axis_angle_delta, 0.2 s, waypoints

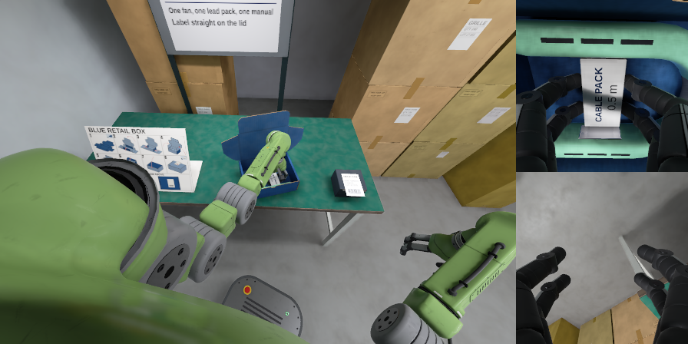R 438 -374 149, 0 0 -100, 26 97 0, 79, tips 18 -48 147, 18 47 147, -18 47 147, -18 -48 147. L 591 190 18, 0 0 -100, -65 76 0, 41, tips 18 29 147, 18 -28 146, -18 -27 146, -18 30 146. Base. Camera 99 32 790, 52 26 -81, 44 -90 0

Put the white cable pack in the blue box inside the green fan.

right position: 0.0 0.0 0.0; gripper: 8.0; thumb: 0.0 0.0 0.0; middle: 0.0 0.0 0.0; ring: 0.0 0.0 0.0
left gripper: 4.4; thumb: 0.0 0.2 0.0; index: 0.0 -0.2 0.0; middle: 0.0 -0.2 0.0; ring: 0.0 0.2 0.0
